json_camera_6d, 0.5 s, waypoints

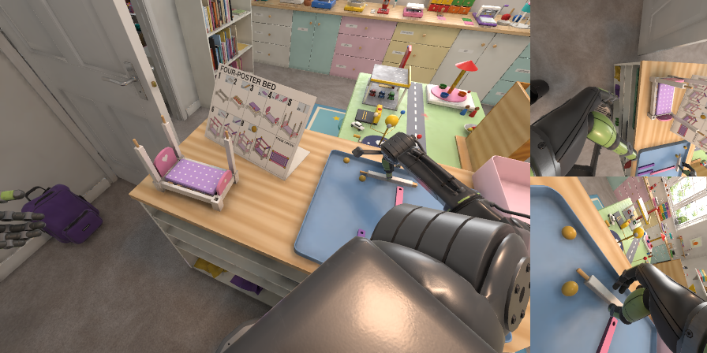R 436 -13 769, 33 70 63, 35 -71 61, 28, tips 15 25 124, 24 68 125, 6 68 125, -10 40 66, -22 39 60. L -425 58 389, 82 -5 57, 48 -48 -73, 96, tips 15 12 123, 21 -106 124, 4 -106 125, -13 -107 122, -28 -104 102. Base. Head -37 49. Camera 618, 0 -65 -76
{"right": {"position": [0.436, -0.013, 0.769], "rotation": [-0.880, -0.019, 0.475, 0.346, -0.712, 0.612], "gripper": 0.028, "thumb": [0.015, 0.025, 0.124], "index": [0.024, 0.068, 0.125], "middle": [0.006, 0.068, 0.125], "ring": [-0.010, 0.040, 0.066], "little": [-0.022, 0.039, 0.060]}, "left": {"position": [-0.425, 0.058, 0.389], "rotation": [-0.312, -0.874, 0.373, 0.479, -0.484, -0.732], "gripper": 0.096, "thumb": [0.015, 0.012, 0.123], "index": [0.021, -0.106, 0.124], "middle": [0.004, -0.106, 0.125], "ring": [-0.013, -0.107, 0.122], "little": [-0.028, -0.104, 0.102]}, "base": [0.000, 0.000, 0.000], "head": [-0.651, 0.863]}

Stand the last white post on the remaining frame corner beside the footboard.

{"right": {"position": [0.436, 0.000, 0.784], "rotation": [-0.880, -0.018, 0.474, 0.344, -0.713, 0.611], "gripper": 0.028, "thumb": [0.015, 0.025, 0.124], "index": [0.024, 0.068, 0.125], "middle": [0.007, 0.069, 0.125], "ring": [-0.010, 0.040, 0.066], "little": [-0.021, 0.040, 0.060]}, "left": {"position": [-0.425, 0.058, 0.389], "rotation": [-0.312, -0.874, 0.372, 0.478, -0.483, -0.733], "gripper": 0.096, "thumb": [0.015, 0.012, 0.123], "index": [0.021, -0.106, 0.124], "middle": [0.004, -0.106, 0.125], "ring": [-0.013, -0.107, 0.122], "little": [-0.028, -0.104, 0.102]}, "base": [0.000, 0.000, 0.000], "head": [-0.650, 0.863]}
